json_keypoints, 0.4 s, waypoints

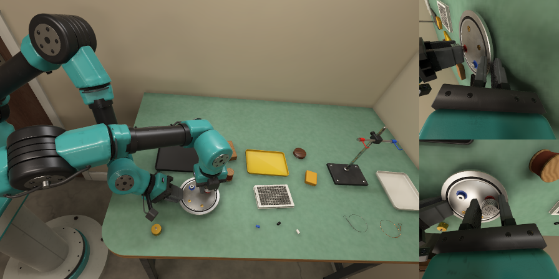R 799 48 49, 0 1 -100, 96 27 0, 35. L 700 21 22, 80 6 -60, -60 -5 -80, 13. Camera 758 -342 708, 5 67 -74, 100 3 9
{"right": {"points": [798.9, 47.2, 168.8, 772.5, 41.1, 48.7, 825.4, 55.7, 48.9]}, "left": {"points": [604.1, 13.1, 94.0, 690.0, 19.9, 8.9, 709.5, 21.7, 35.0]}}

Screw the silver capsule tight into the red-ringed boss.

{"right": {"points": [799.6, 47.1, 169.4, 787.8, 23.6, 49.1, 811.7, 73.1, 49.7]}, "left": {"points": [604.5, 13.6, 92.8, 690.9, 20.1, 8.5, 708.4, 21.8, 31.6]}}
